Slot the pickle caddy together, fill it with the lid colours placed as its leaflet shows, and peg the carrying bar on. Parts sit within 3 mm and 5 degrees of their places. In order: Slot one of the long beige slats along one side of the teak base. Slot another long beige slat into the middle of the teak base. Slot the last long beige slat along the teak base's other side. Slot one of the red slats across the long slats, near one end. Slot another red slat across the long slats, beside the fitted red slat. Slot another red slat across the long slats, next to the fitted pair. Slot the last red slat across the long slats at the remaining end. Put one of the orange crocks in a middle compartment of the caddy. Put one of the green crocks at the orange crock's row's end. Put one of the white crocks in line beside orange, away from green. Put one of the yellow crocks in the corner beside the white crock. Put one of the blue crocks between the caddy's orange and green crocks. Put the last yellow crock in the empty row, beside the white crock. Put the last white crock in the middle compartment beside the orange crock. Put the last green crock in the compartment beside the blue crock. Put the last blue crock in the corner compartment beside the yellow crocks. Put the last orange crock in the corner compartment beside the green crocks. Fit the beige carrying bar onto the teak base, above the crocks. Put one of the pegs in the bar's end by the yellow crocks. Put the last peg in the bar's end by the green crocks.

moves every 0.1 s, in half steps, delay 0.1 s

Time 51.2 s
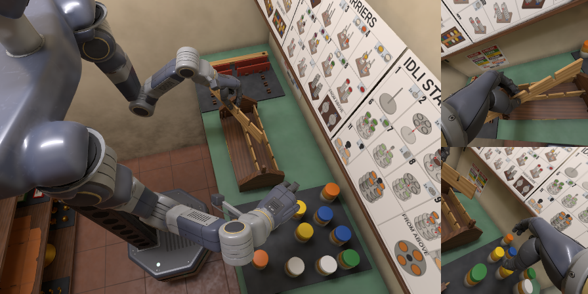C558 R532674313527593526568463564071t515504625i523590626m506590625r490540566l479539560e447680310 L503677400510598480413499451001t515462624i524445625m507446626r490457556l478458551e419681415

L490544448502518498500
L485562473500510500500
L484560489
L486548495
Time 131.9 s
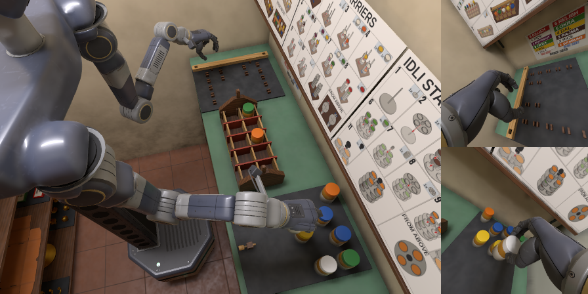C558 R543681306514599502598486514040t515520624i524574626m506575625r490542556l478542551e451679313 L480687487525596510428526436045t515483624i524423625m506423625r490459566l478461559e413682408

R490492606500498500500
R490492604
R488492604502498500500e497498524
R488492606
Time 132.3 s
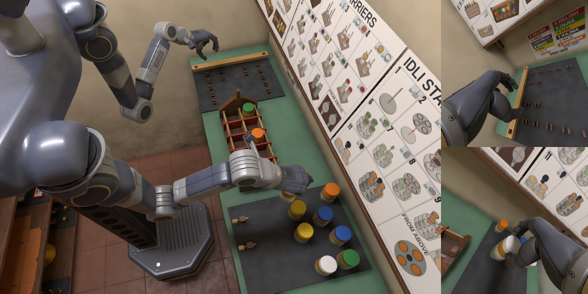C558 R541679330514599502598486515040t515520624i524574626m506575625r490542556l478542551e448679315 L480687487525596510428525436045t515483624i524423625m506423625r490459566l478461559e413682408

R486494606500496500500
R482496603
R476500603500498498500
R468504601500496498500
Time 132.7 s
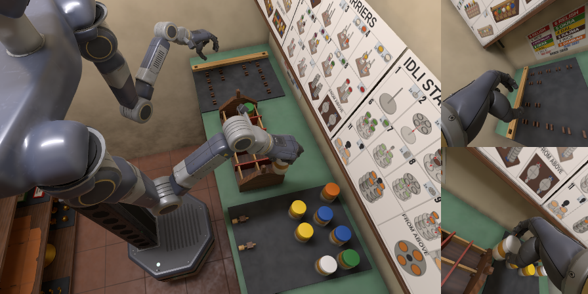C558 R538679353514599502598486517040t515520624i524574626m506575625r490542556l478542551e449678321 L480687487525596510428525436045t515483624i524423625m506423625r490459566l478461559e413682408

R464508597502496500500
R463518589502496500500
R469540569
R478558545500498500500
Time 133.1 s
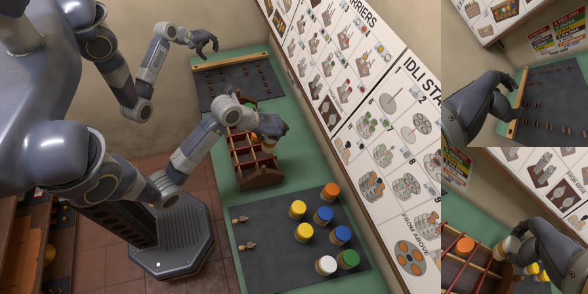C558 R531682374514599503597486519040t515520624i524574626m506575625r490542556l478542551e448677325 L480687487525596510428525436045t515483624i524423625m506423625r490459566l478461559e413682408

R487560522
R494550504
R498530498
hold
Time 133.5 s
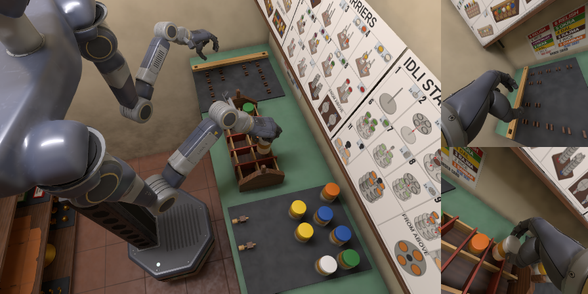C558 R529695379514599503597486520040t515520624i524574626m506575625r490542556l478542551e444679322 L480687487525596510428525436045t515483624i524423625m506423625r490459566l478461559e413682408

hold
hold
hold
hold
R498496494
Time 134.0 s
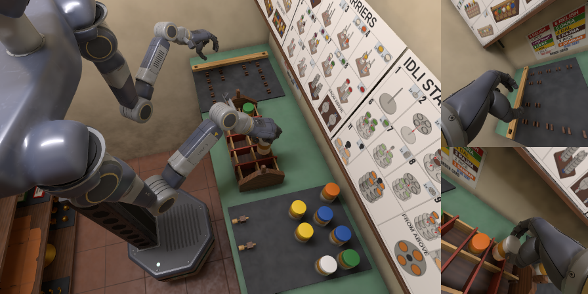C558 R529695379514599503597486520040t515520624i524574626m506575625r490542556l478542551e444679322 L480687487525596510428525436045t515483624i524423625m506423625r490459566l478461559e413682408

hold
hold
hold
R492510498
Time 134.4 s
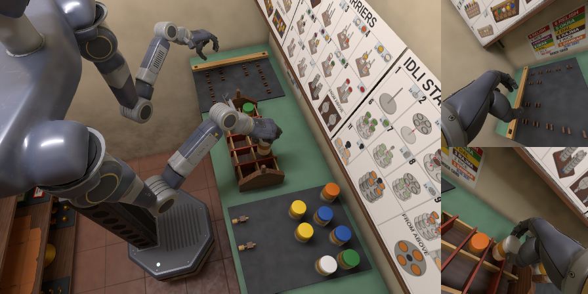C558 R529695379514599503597486520040t515520624i524574626m506575625r490542556l478542551e444679322 L480687487525596510428525436045t515483624i524423625m506423625r490459566l478461559e414682408

R488522498500500498500
R490532500
R496538498
R498540498
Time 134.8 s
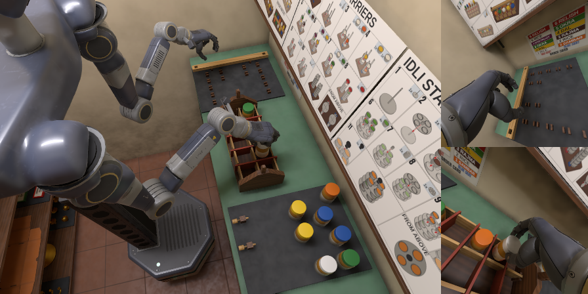C558 R528701379515599503597485520040t515520624i524574626m506575625r490542556l478542551e442680319 L480687487525596510428525436045t515483624i524423625m506423625r490459566l478461559e414682408

R498536498502500500500
R498528498
R498520496
R498512498
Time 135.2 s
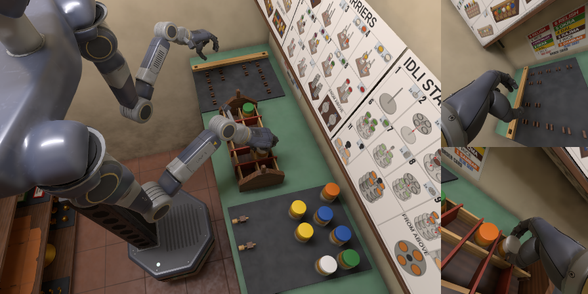C558 R528709379514599504597485520040t515520624i524574626m506575625r490542556l478542551e440680317 L480687487525596510428525436045t515483624i524423625m506423625r490459566l478461559e414682408

R498506498
hold
R498500498
hold
hold
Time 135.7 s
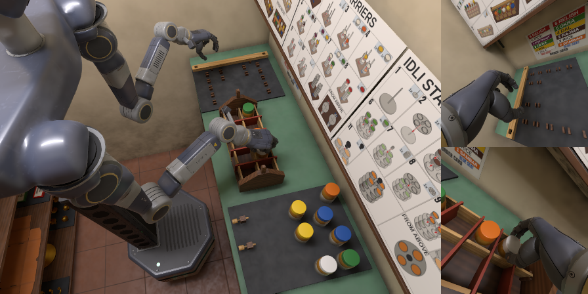C558 R528710379514599504597485520040t515520624i524574626m506575625r490542556l478542551e440680317 L480687487525596510428525436045t515483624i524423625m506423625r490459566l478461559e414682408

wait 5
R498500500t500507499i500496499m500497499
Rt499500500i500499500m500499500
Rt500499500i500502500m500501500
R498500498t501498500i500503500m500503500
Rt501497500i500504500m500504500
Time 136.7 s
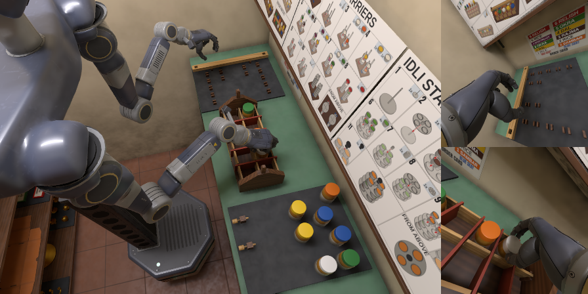C558 R528710379514599504597485520043t514518624i524576626m506577625r490542556l478542551e440680317 L480687487525596510428525436045t515483624i524423625m506423625r490459566l478461559e414682408

Rt501496500i500504500m500504500
Rt500496500m500501500r500499502l500499501
Rt500498500i500501500r500499504l500499503
R498484496l501497504
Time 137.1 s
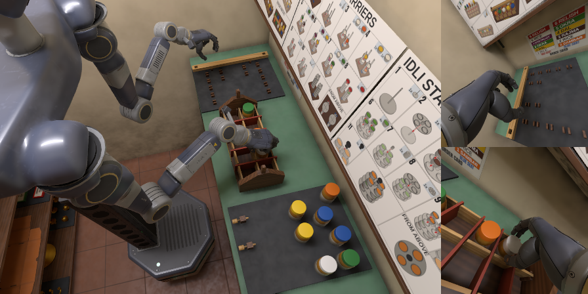C558 R528711379514599504597485520051t515514624i524580626m506580625r490542557l478541552e440680317 L480687487525596510428525436045t515483624i524423625m506423625r490459566l478461559e414682408

R500456494r500499506l501499505
R505430484498500500500t500496500i500503500m500504500
R511418468494502500500r500499505l500500503
R518422449492502498500m500503500r500500502
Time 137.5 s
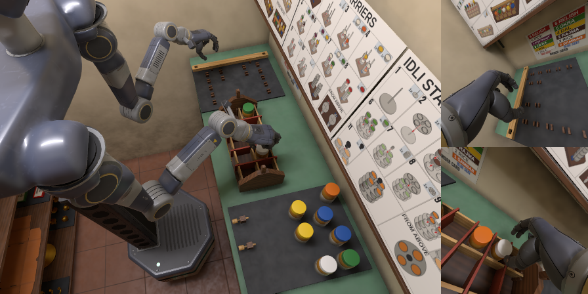C558 R529700376515599502597485520055t515512625i524582626m506582625r490540564l479539557e441680318 L480687487525596510428525436045t515483624i524423625m506423625r490459566l478461559e414682408

R525434431490502498500t500499500r500500502l500500502
R529452417490502500500
R534466409490504500500
R536478405492502498500
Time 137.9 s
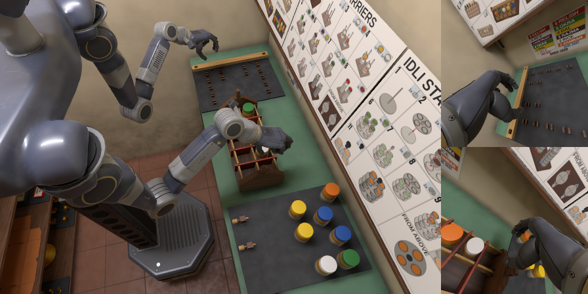C558 R535687361516599495597486519058t515510624i524583626m506583625r490540566l479539559e445679320 L480687487525596510428525436045t515483624i524423625m506423625r490459566l478461559e414682408

R534490403494502498500
R532502403494502500500
R534510403494502500500
R534514401
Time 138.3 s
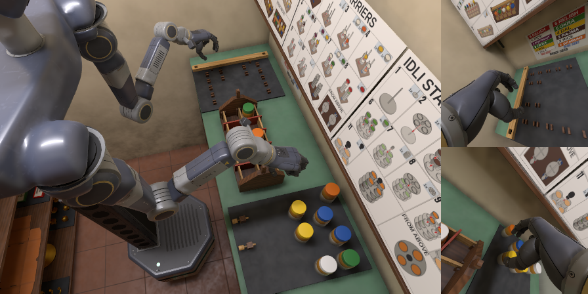C558 R543686340516598490597486519058t515510624i524583626m506583625r490540566l479539559e447679317 L480687487525596510428525436045t515483624i524423625m506423625r490459566l478461559e414682408

R532514401496500498500
R532516403496502498500
R532520405496502498500e516496499
R529530415
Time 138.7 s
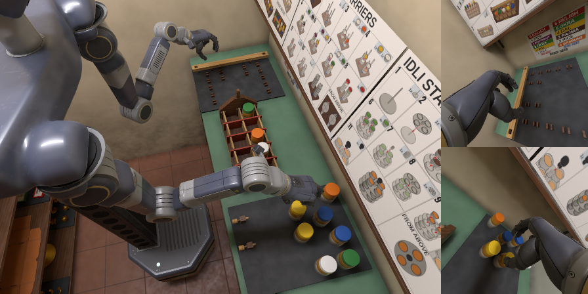C558 R550689318516598487597486518058t515510624i524583626m506583625r490540566l479539559e448679315 L480687487525596510428525436045t515483624i524423625m506423625r490459566l478461559e414682408

R523548429498500500500
R514556447
R505552468
R501538486
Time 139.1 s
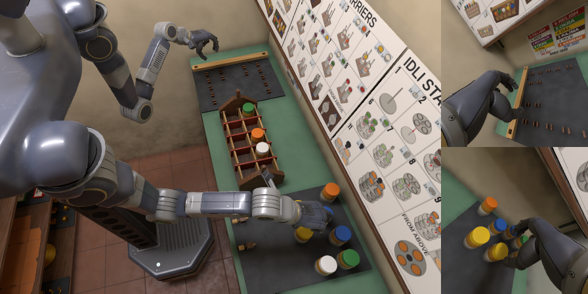C558 R555700304516598486597487518058t515510624i524583626m506583625r490540566l479539559e450679313 L480687487525596510428525436045t515483624i524423625m506423625r490459566l478461559e414682408

R498516496498502498500
hold
hold
hold
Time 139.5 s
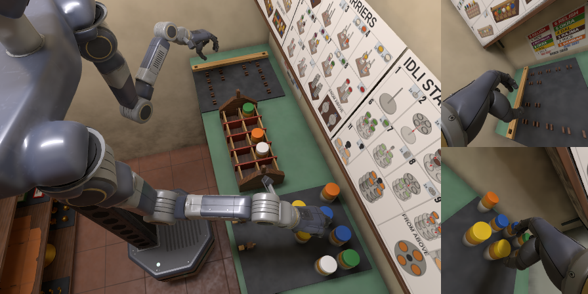C558 R555704303517597485597486518058t515510624i524583626m506583625r490540566l479539559e448679313 L480687487525596510428526436045t515483624i524423625m506423625r490459566l478461559e414682408

hold
hold
hold
R500498500
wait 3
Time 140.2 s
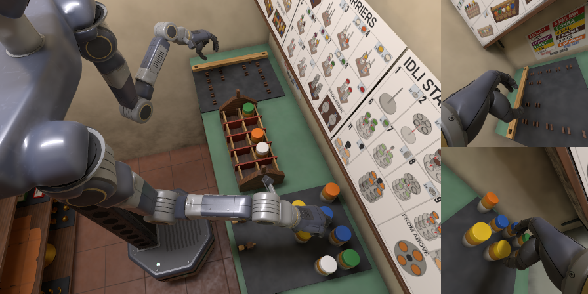C558 R556703303517597485597486518058t515510624i524583626m506583625r490540566l479539559e448679313 L480687487525596510428525436045t515483624i524423625m506423625r490459566l478461559e414682408

R496514500500498500500
R496530498t500501500
R496534498t500506500i500497500m500497500r500500499
R498530498502500500500t500503500r499500500
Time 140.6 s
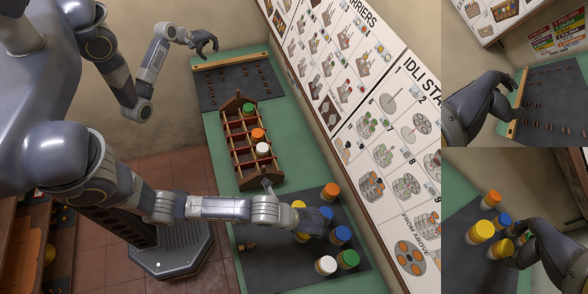C558 R555708303517597485597486518058t515511624i524583626m506583625r490540566l479539559e447680312 L480687487525596510428525436045t515483624i524423625m506423625r490459566l478461559e414682408

R498524500t500510500i500489500m500489500
R498514498t500503500i500498500m500498500
R498508500t500509499i499496499m500496499r500500498l500500498
R498506500t501513498i499496499m500496499r501500497l501500497
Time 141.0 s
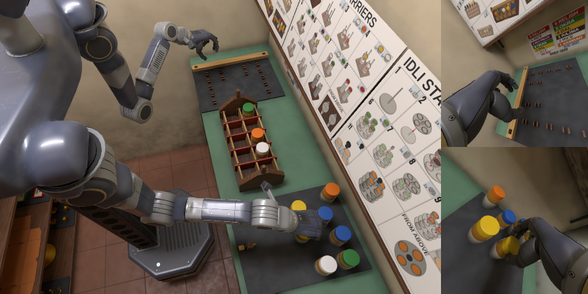C558 R555712303516598486597486518045t515517625i524576626m506577625r489540566l478539559e446680312 L480687487525596510428526436045t515483624i524423625m506423625r490459566l478461559e414682408

Rt501514497i499494499m500494498
Rt501513497i500493499m500493498r500500497l501501498
Rm500492498r500500497l501500498
Rt501513498r500500497l500500498
R498496498r500500497l500500498
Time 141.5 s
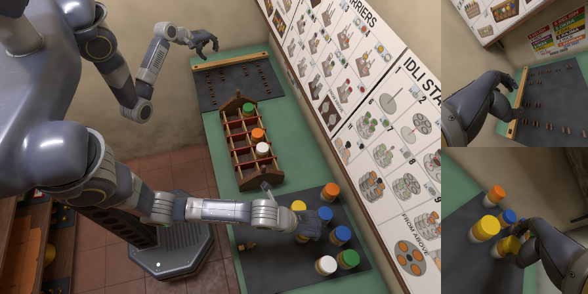C558 R555713303517598486597486518040t515520624i524575625m507576625r490540561l479540555e446680312 L480687487525596510428525436045t515483624i524423625m506423625r490459566l478461559e414682408

R498474498l500500498
R498446500r500501497l500501498
R498418502
R496404504
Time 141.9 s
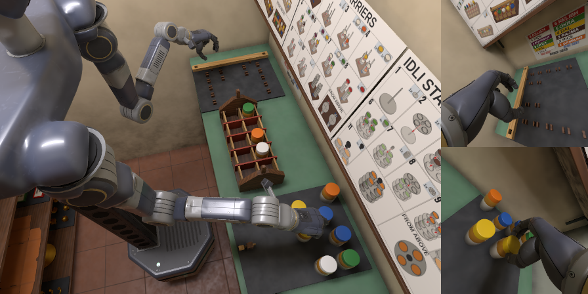C558 R555706303516598486597486518040t515520624i524574625m507575625r490540558l479540553e447680312 L480687487525596510428525436045t515483624i524423625m506423625r490459566l478461559e414682408

R493402516m499494499r499501499l500501499
R489412532
R482436551
R475458567r500501499l500500499
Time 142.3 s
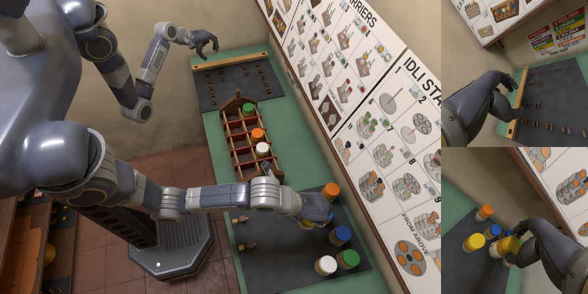C558 R554686308517598486597486518040t515520624i524575625m506575625r490541557l478542552e453678314 L480687487525596510428526436045t515483624i524423625m506423625r490459566l478461559e413682408

R471472583
R468478591500498500500
R468484595
R468486595
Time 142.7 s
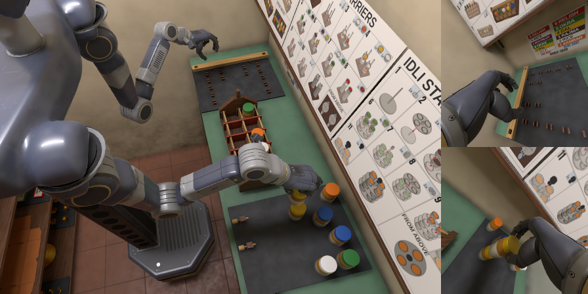C558 R548680327517598486597486519040t515520624i524575625m506575625r490542556l478542551e452678317 L480687487525596510428525436045t515483624i524423625m506423625r490459566l478461559e413682408

R468488595
R466490595500498500500
R464494593e495494528
R461500587
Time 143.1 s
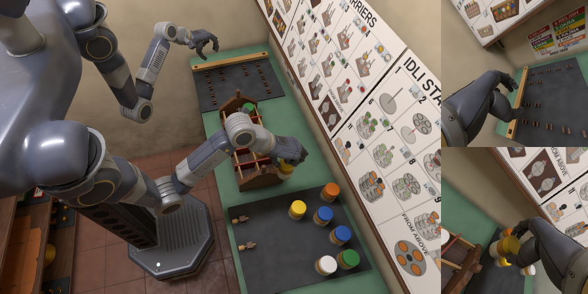C558 R541679348517598486597486520040t515520624i524575625m506575625r490542556l478542551e451678321 L480687487525596510428525436045t515483624i524423625m506423625r490459566l478461559e413682408

R461510571
R466524551
R475544527
R484560507
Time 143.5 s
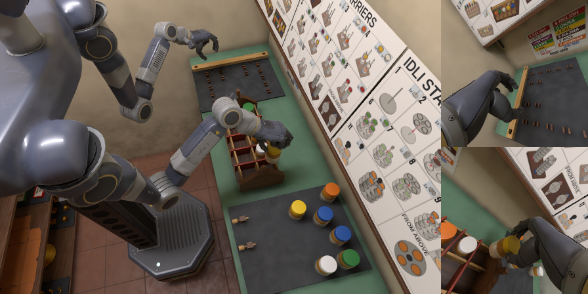C558 R533683363517597486597486520040t515520624i524575625m506575625r490542556l478542551e448677324 L480687487525596510428525436045t515483624i524423625m506423625r490459566l478461559e413682408

R492558496
R496546492
R498526494
hold
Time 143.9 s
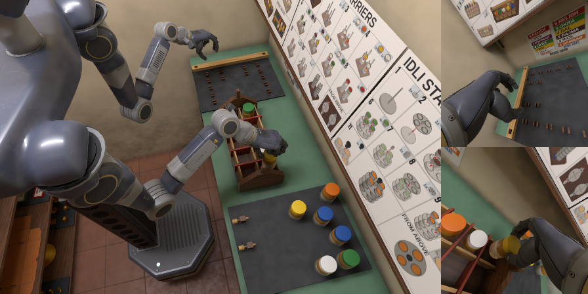C558 R532695363517598486597486520040t515520624i524575625m506575625r490542556l478542551e443680319 L480687487525596510428525436045t515483624i524423625m506423625r490459566l478461559e413682408

hold
R498496498
hold
hold
hold
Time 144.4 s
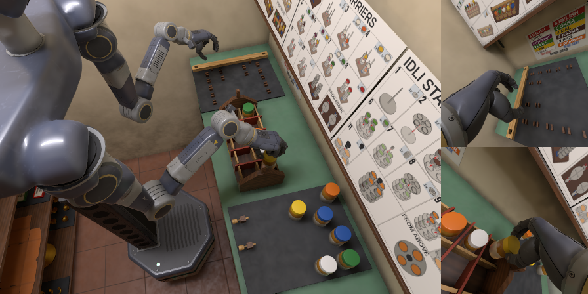C558 R532695363517598486597486520040t515520624i524575625m506575625r490542556l478542551e442680318 L480687487525596510428525436045t515483624i524423625m506423625r490459566l478461559e413682408

R498496496
hold
hold
hold
R496512498498500502500
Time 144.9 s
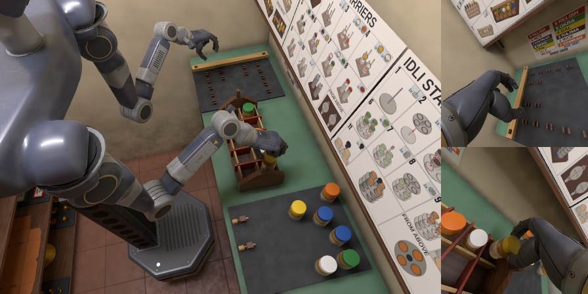C558 R532695362517598486597486520040t515520624i524575625m506575625r490542556l478542551e442680318 L480687487525596510428525436045t515483624i524423625m506423625r490459566l478461559e413682408

R496526498
R496536498
R496540498
R498540498
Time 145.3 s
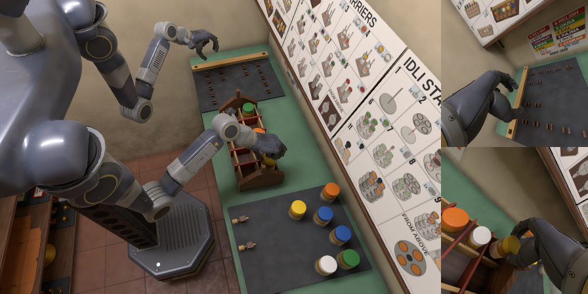C558 R532700362516598485597487520040t515520624i524575625m506575625r490542556l478542551e441680317 L480687487525596510428525436045t515483624i524423625m506423625r490459566l478461559e413682408

R498536500
R498530498
R498522498
R498512498
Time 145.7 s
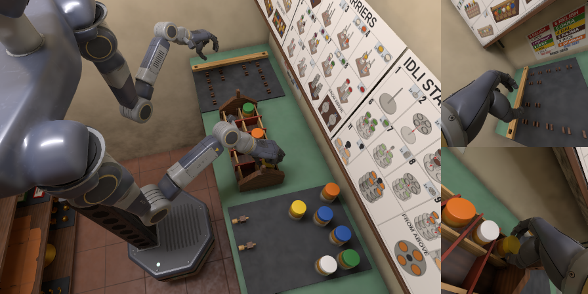C558 R532709362516598485597487520040t515520624i524575625m506575625r490542556l478542551e439681315 L480687487525596510428525436045t515483624i524423625m506423625r490459566l478461559e413682408

R498506498
hold
hold
hold
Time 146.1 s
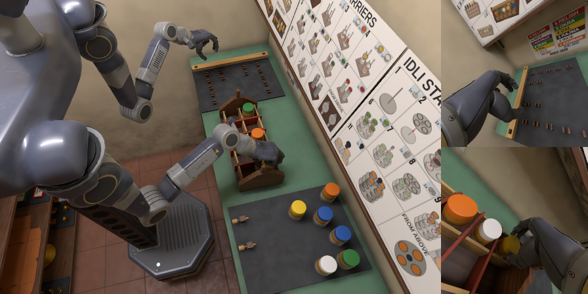C558 R532710362516598485597487520040t515520624i524575625m506575625r490542556l478542551e439681315 L480687487525596510428526436045t515483624i524423625m506423625r490459566l478461559e413681408

R498502498t501507499i499497500m500497499
Rt500501500i500500501m500500501
Rt500499500i500501500m500502500
Rt500497500i500503500m500503500
Rt500496500i500504500m500504500
Ri500503500m500503500
Rt500497500i500501500m500501500r500500503l500499503
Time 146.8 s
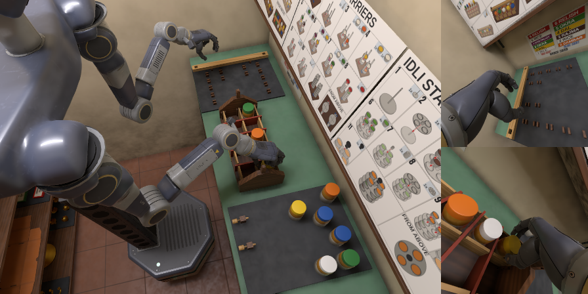C558 R532711362516598485597487520047t515517624i524578625m506579625r490542556l478542551e439681315 L480687487525596510428525436045t515483624i524423625m506423625r490459566l478461559e413682408

Rr500499504
R498482498r500498507l501498506
R500456498
R506430496502498500500t500496500i500504500m500503500r500499504l500500503
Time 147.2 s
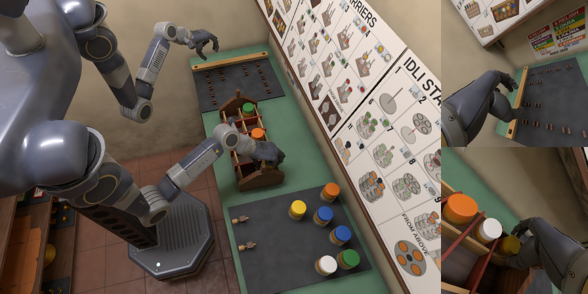C558 R531710362516598485597487520051t515514624i524579625m506580625r490541561l478540555e439681315 L480687487525596510428525436045t515483624i524423625m506423625r490459566l478461559e413682408

R512414490506498502500r500500502l500500502
R521416481508500502500r500500502
R529430469512498502500
R540454453512498502500r500500501l501500501
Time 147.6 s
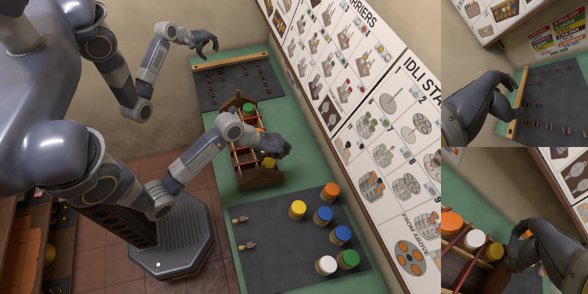C558 R535693361515598489597487520057t515511624i524583625m506583625r490540565l478539558e444679319 L480687487525596510428525436045t515483624i524423625m506423625r490459566l478461559e413682408

R549478432510498500500
R549500420508498500500
R547514414508500500500
R547524412506500500500
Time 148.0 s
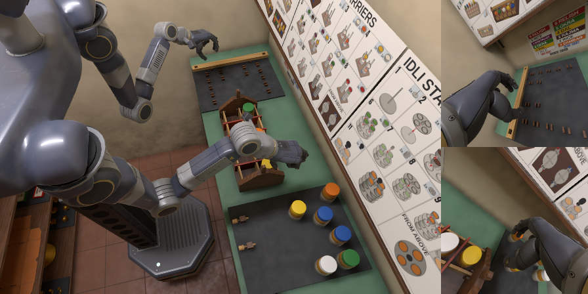C558 R545687348514599497597487521058t515510624i524583625m506583625r490540566l479539559e449678319 L480687487525596510428525436045t515483624i524423625m506423625r490459566l478461559e413682408

R547528412504500500500
R547528414504500500500
R549530418504500500500
R555532430504500500500
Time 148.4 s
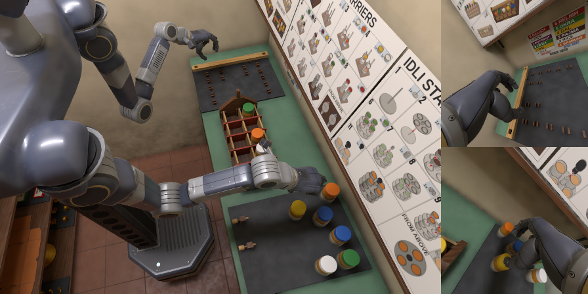C558 R555693329513599501597487521058t515510624i524583625m506583625r490540566l479539559e453677317 L480687487525596510428526436045t515483624i524423625m506423625r490459566l478461559e413682408

R562536446
R561536466
R551530484500500498500
R532520495
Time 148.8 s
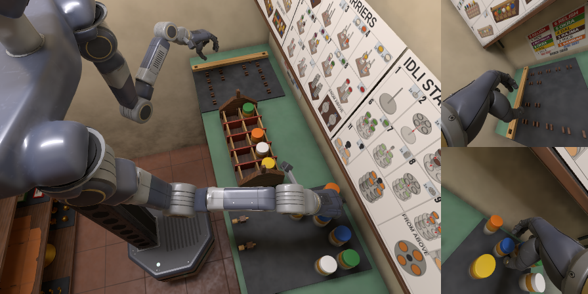C558 R569701317512599503597487521058t515510624i524583625m506583625r490540566l479539559e463674315 L480687487525596510428526436045t515483624i524423625m506423625r490459566l478461559e413682408

R512508500
R500500500
hold
hold
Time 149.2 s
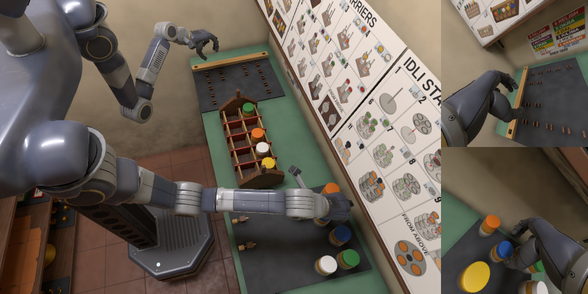C558 R574704316513599503597487521058t515510624i524583625m506583625r490540566l479539559e467672315 L480687487525596510428526436045t515483624i524423625m506423625r490459566l478461559e413682408

hold
hold
R498500502
hold
hold
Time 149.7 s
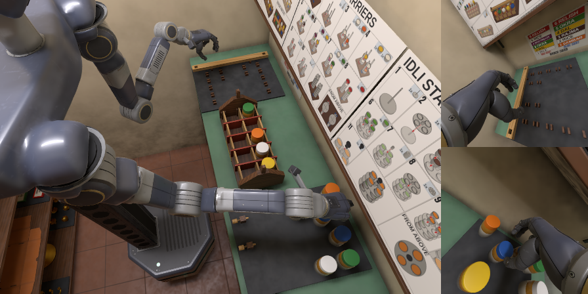C558 R574704316513599503597487521058t515510624i524583625m506583625r490540566l479539559e467672315 L480687487525596510428525436045t515483624i524423625m506423625r490459566l478461559e413682408

hold
R500512496
R500524494t500501500
R498530496t501506500i500497500m500497500r500500499
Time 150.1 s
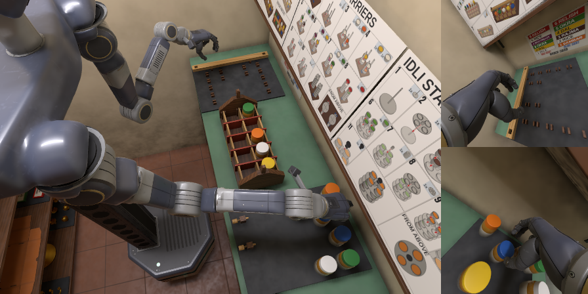C558 R574706316513599502597487521058t515510624i524583625m506583625r490540566l479539559e467672315 L480687487525596510428526436045t515483624i524423625m506423625r490459566l478461559e413682408

R498530498502502498500t500504500r500500501
R496522498t500510500i500489500m500489500e498502506
R496514500500500500500t500504500i500498500m500498500r500501500
R498506500t501509499i500497499m500497499r500500497l500500498
